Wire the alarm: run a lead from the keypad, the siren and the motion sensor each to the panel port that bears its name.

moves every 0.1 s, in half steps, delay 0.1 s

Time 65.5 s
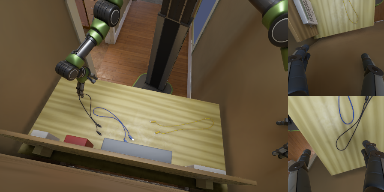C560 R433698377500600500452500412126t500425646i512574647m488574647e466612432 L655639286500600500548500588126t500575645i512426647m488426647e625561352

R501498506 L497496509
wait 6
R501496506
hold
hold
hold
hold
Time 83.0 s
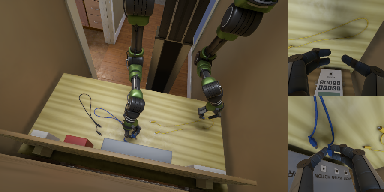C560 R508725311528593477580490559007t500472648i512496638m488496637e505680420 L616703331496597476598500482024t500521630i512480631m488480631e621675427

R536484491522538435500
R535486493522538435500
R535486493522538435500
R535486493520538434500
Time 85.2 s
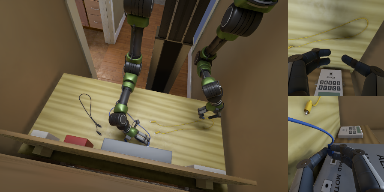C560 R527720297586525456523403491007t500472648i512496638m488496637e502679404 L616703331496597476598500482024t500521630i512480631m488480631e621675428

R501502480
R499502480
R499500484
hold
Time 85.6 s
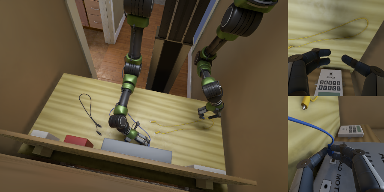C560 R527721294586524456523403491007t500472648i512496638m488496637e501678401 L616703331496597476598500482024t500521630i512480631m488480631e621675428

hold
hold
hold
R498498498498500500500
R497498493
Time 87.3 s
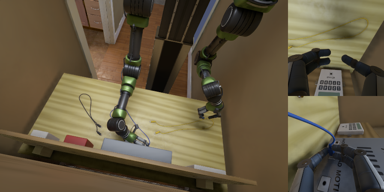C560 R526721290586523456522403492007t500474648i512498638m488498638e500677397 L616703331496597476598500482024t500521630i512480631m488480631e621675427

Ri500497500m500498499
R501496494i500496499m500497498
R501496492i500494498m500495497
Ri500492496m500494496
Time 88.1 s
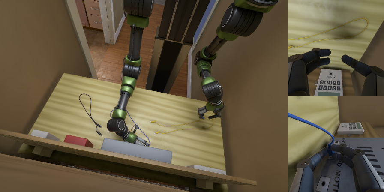C560 R526721290586523456522403492006t500473648i512496638m488496637e500677396 L616703331496597476598500482024t500521630i512480631m488480631e621675427

hold
Rt500519497i500500499m500500501
R500498498t500524495
hold
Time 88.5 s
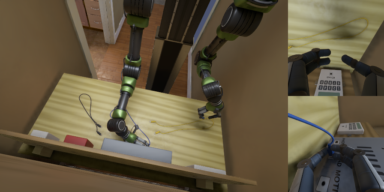C560 R526721290586524456522403492006t500474648i512498638m488497638e500677396 L616703331496597476598500482024t500521630i512480631m488480631e621675427

Ri500495498m500496500
Ri500490496m500493498
Ri500486494m500489496
hold
hold
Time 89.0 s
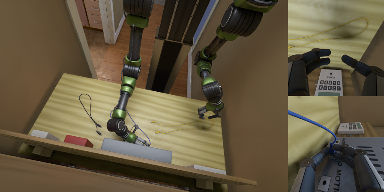C560 R526721290586523456522403491006t500477649i512500640m488499640e500677396 L616703331496597476598500482024t500521630i512480631m488480631e621675427

hold
R503496494i500495496m500496496
R502496490i500493493m500495494
R500496484i500491492
R499496480i500488490m500491492
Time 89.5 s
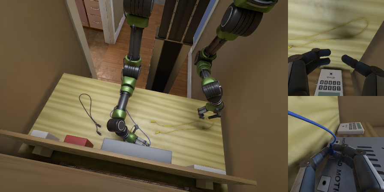C560 R526721290587524456522403491006t500477649i512500640m488499639e500677396 L616703331496597476598500482024t500521630i512480631m488480631e621675427

R496494473i500484489m500488492
R497494469i500483489m500486492
R497494469
R498496475i500498501m500498501
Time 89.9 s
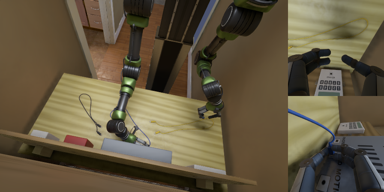C560 R526721288587524456522403491005t500475649i512497636m488498636e499677393 L616703332496597476598500482024t500521630i512480631m488480631e621675428

R498496475i500498502m500497502
Ri500497502m500495502
Ri500495502m500492501
Ri500493500m500490500
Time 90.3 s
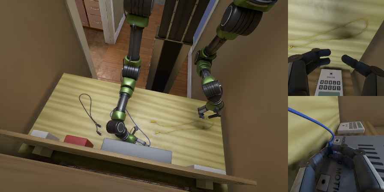C560 R525721288587524456522403491006t500475649i512498639m488498637e499676393 L616703332496597476598500482024t500521630i512480631m488480631e621675428

Ri500492497m500489499
R500496474
hold
R500498472
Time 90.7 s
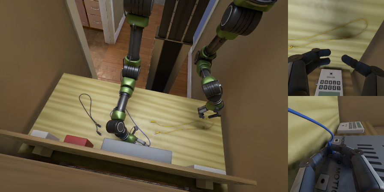C560 R525721288587524456522403491005t500473650i512496640m488496639e499676393 L616702332496597476598500482024t500521630i512480631m488480631e621675428

hold
R499498467
R499498465
R498498463
Ri500501497m500500499
Ri500503497m500501498
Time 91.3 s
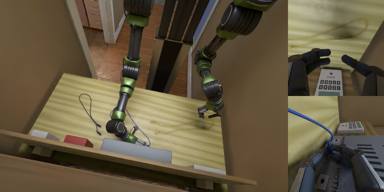C560 R525721288587524456522403491005t500473650i512496640m488496639e499676392 L616702332496597476598500482024t500521630i512480631m488480631e620675427

R498498463i500504498m500501497
Ri500500496m500498497
Ri500496496m500494499
Ri500492496m500490500
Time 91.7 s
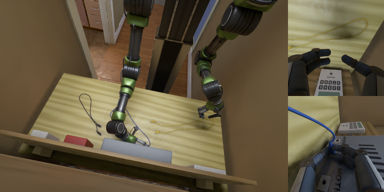C560 R525722288587524457522403491006t500477649i512500637m488500636e499676392 L616703332496597476598500482024t500521630i512480631m488480631e620676427

hold
R497490467
R501492482
R504494499
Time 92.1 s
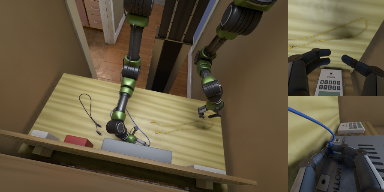C560 R525721288587524457522403491006t500476649i512498637m488498637e499676392 L616702332496597476598500482024t500521630i512480631m488480631e621675427

R504494503
hold
Ri500497501m500497499
Ri500495502m500495498
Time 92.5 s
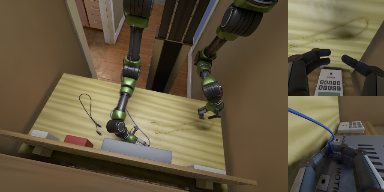C560 R525721288586524455522403491006t500475649i512498637m488498638e499677395 L616703331496597476598500482024t500521630i512480631m488480631e620675427

Ri500492500m500494497
Ri500490499m500492496
Rt500501499i500503505m500505506
Rt500480498i500522509m500521509
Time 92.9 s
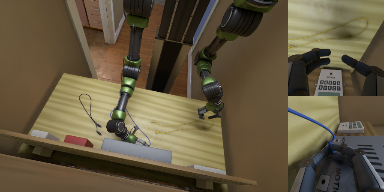C560 R525721288586524456522403491006t500475650i512498640m488498638e499677395 L616703331496597476598500482024t500521630i512480631m488480631e621675427

hold
Rt500480497i500518505m500522508
Rt500488498i500506500m500523506
Rt500497500i500498498m500523505
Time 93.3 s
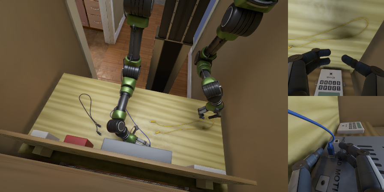C560 R526721289587523456522403492041t500456648i512517649m488511645e500677395 L616703331496597476598500482024t500521630i512480631m488480631e621675428

Rt500502501i500495497m500522504
hold
Rm500517503
Rm500514502
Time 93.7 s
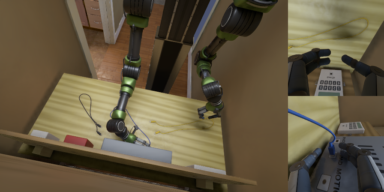C560 R525721289587524456522403492045t500454648i512514646m488518647e500677395 L616703331496597476598500482024t500521630i512480631m488480631e621675427

Rm500510502
Rm500507502
Rm500503502
Rm500501502
Rm500499502
Rm500497501
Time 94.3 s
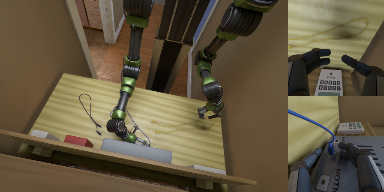C560 R525721289587523456522403492044t500455648i512514646m488517646e500677395 L616703331496597476598500482024t500521630i512480631m488480631e621675427

R505500497500500502500m500497501
R508502501499500504500m500497500
R510504504499500506500m500497499
R511506506m500498498
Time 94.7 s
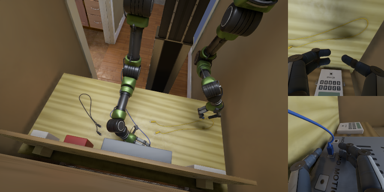C560 R525721289587523456522403493043t500455648i512514646m488514647e500677395 L616703332496597476598500482024t500521630i512480631m488480631e621675427

R507504507497498504500m500501497
Rm500503499
Rt500504499m500503501
R500498502500500500500t500506499i500500501
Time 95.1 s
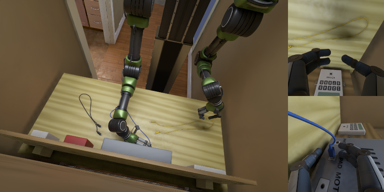C560 R527722289586525456525403494042t500455648i512514646m488513644e500677396 L616703331496597476598500482024t500521630i512480631m488480631e621675428

Rt500506498
Rt500505499m500500501
Rt500513499i500490498m500491500
Rt500521500i500482491m500481491
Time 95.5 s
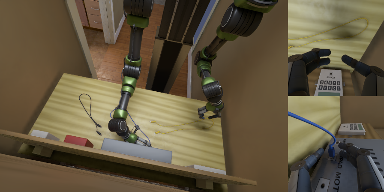C560 R527722289586525456525403494037t500461646i512514647m488515646e500677396 L616703331496597476598500482024t500521630i512480631m488480631e621675428

Rt500521500i500484492m500482491
Rt500517499i500490493
Rt500521497i500491494m500493496
Rt500524495i500487491m500489493
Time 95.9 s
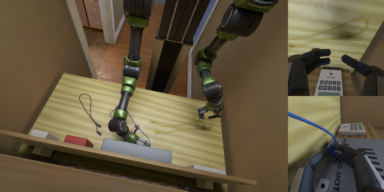C560 R527722289586525456525403494007t500477648i512502641m488501640e500677396 L616703331496597476598500482024t500521630i512480631m488480631e621675428

Rt500526492i500484489m500485490
Rt500530487i500481487m500481487
Rt500531485
hold
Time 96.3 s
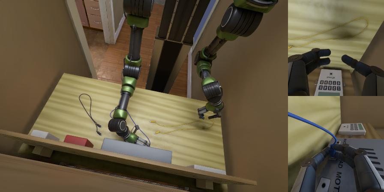C560 R527722289586525456525403493005t500479649i512502641m488502641e500677397 L616703331496597476598500482024t500521630i512480631m488480631e621675428

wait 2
R501496496
R499496492
R498496486
R497496479
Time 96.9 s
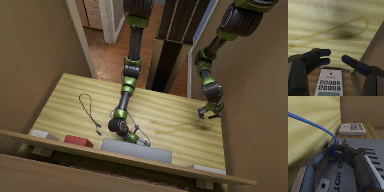C560 R527722289586525456525403493005t500479648i512502641m488502640e500677396 L616703331496597476598500482024t500521630i512480631m488480631e621675428

R494496471
R493496467t500511496i500492496m500493496
R494496463t500518493i500488492m500488493
R495496467t500525489i500484489m500484490
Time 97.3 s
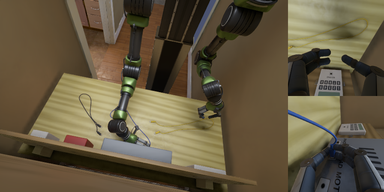C560 R527722288586526457525403493005t500479648i512502640m488501640e500677394 L616703332496597476598500482024t500521630i512480631m488480631e621675428

R495496469t500531486i500482487m500482489
Rm500482488
Rt500531486i500482487
hold
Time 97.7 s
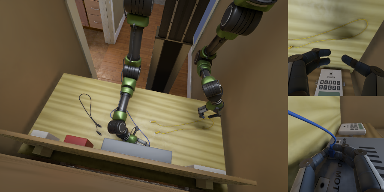C560 R527722288587526458525403493005t500479648i512501639m488501639e499676392 L616702332496597476598500482024t500521630i512480631m488480631e621675428

hold
R497496483
R499496496
R498496498
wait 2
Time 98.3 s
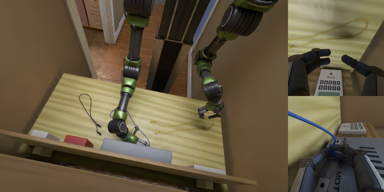C560 R527722288586526457525403493005t500479648i512501639m488501639e500677394 L616703331496597476598500482024t500521630i512480631m488480631e621675427

hold
Rt500512497i500494497m500493497
Rt500520494i500490496m500489495
Rt500507498i500504504m500505504
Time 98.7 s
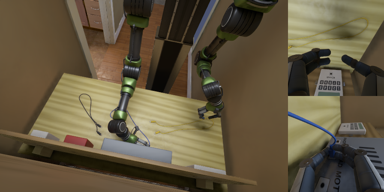C560 R527722288586525456525403493005t500478648i512501639m488501640e500677394 L616703331496597476598500482024t500521630i512480631m488480631e621675427

Rt500482498i500519507m500519506
Rt500484497i500520507m500520507
Rt500484497i500519505m500521507
Rt500486498i500505500m500523506
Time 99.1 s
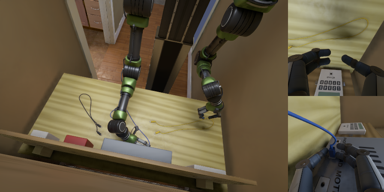C560 R526722288586525456525403493026t500467647i512514646m488507642e500677395 L616703331496597476598500482024t500521630i512480631m488480631e620675427

R501496494t500493501i500497498m500523506
Rt500498502i500493498m500523506
Rm500523505
Rt500502501i500497499m500523505
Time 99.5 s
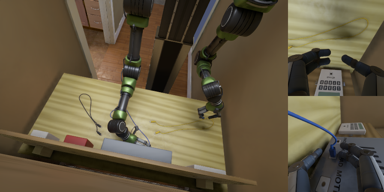C560 R526722288586525456525403493042t500456646i512517645m488512644e500677395 L616703331496597476598500482024t500521630i512480631m488480631e621675427

Rm500523505
Rt500501500
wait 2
R499492496499502506500t500504489i500522492m500521491
R494488501500502512500t500509482i500518486m500518486
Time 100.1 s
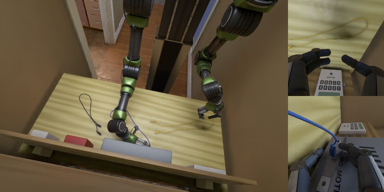C560 R526722288586525456525403493039t500458647i512514644m488515644e500677395 L616703331496597476598500482024t500521630i512480631m488480631e621675427

R482484511504500525500t500508484i500514487m500513487
R469480528508500538500t500509491i500500493m500500494
R462468547510500552500t500510497i500493498m500493498
R462454561510498564500t500511500i500495500m500495500
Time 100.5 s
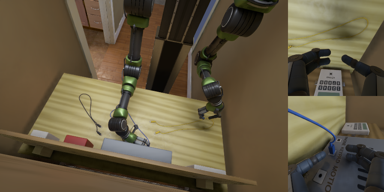C560 R523720290582538457538408491042t500470630i512529631m488528631e500677397 L616703331496597476598500482024t500521630i512480631m488480631e621675427

R466448565509494572500t500505500i500495500m500495500
R468450562505488574500t500501500i500499500m500499500
R468466550499476571500t500503498i500496499m500496499
R466484535494464566500t500502500i500497500m500497500
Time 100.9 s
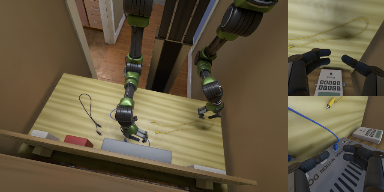C560 R517713300563567461570429490029t500477630i512523631m488523631e503679403 L616703331496597476598500482024t500521630i512480631m488480631e621675428

R462500522490454561500t500504498i500497499m500497499
R459510514487448559500t500501501i500498500m500499500
R460516508485446556500i500499500
R458518508485446554500t500499501
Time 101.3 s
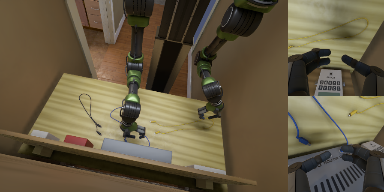C560 R511714303545584470589457513023t500480629i512520630m488520630e504679406 L616703331496597476598500482024t500521630i512480631m488480631e621675427

R461520506485444554500
R459520506485444554500
R461522506485444554500
R461528506486446552500
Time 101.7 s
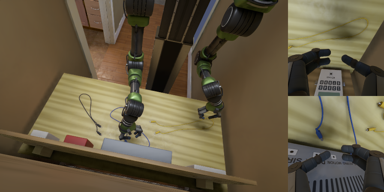C560 R504717304527593475589486543024t500479629i512520630m488520630e505680410 L616703331496597476598500482024t500521630i512480631m488480631e621675428

R467536505487454545500
R473544506490462537500
R483540503492476523500
R491534505
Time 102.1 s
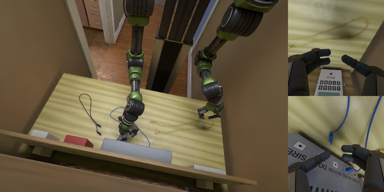C560 R498723304511596474576509564024t500479629i512520630m488520630e505680416 L616703331496597476598500482024t500521630i512480631m488480631e621675427

hold
hold
R500504502
hold
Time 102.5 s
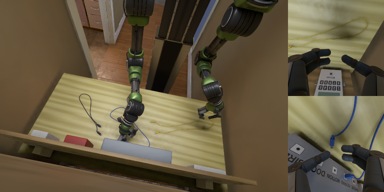C560 R498726305509596473573512567024t500479629i512520630m488520630e505680418 L616703331496597476598500482024t500521630i512480631m488480631e621675427

hold
hold
Rt500501505i500495502m500495502
hold
Rt500500505i500495502m500495502
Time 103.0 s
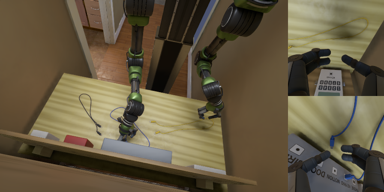C560 R497727305509596473573512567022t500479632i512518632m488518631e505680418 L616703331496597476598500482024t500521630i512480631m488480631e621675427

Rt500496505i500494502m500494502
Rt500494505i500494502m500494502
Rt500494505i500494502m500494502
Rt500493504i500494501m500494501
